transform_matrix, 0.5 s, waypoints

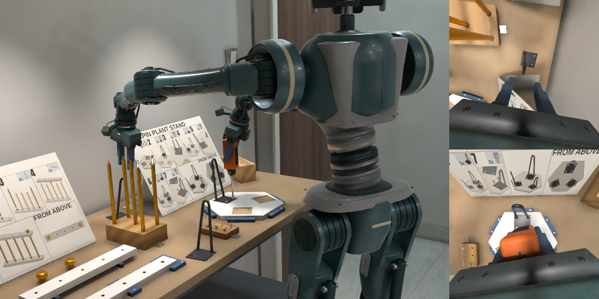R 533 93 174, 25 18 -95, 64 -77 2, 42. L 582 449 195, 16 4 -99, 95 28 16, 40. Base. Camera -1093 923 647, 87 -43 -24, -46 -89 -4
right matrix: 0.725 0.643 0.248 0.533 0.617 -0.766 0.182 0.093 0.307 0.021 -0.952 0.174; gripper: 0.042
left matrix: -0.281 0.947 0.156 0.582 0.960 0.279 0.035 0.449 -0.010 0.160 -0.987 0.195; gripper: 0.040
base: 0.000 0.000 0.000

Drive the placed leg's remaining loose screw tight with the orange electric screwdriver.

right matrix: 0.727 0.641 0.247 0.533 0.613 -0.767 0.188 0.093 0.310 0.015 -0.951 0.165; gripper: 0.032
left matrix: -0.281 0.947 0.155 0.583 0.960 0.279 0.035 0.449 -0.010 0.158 -0.987 0.194
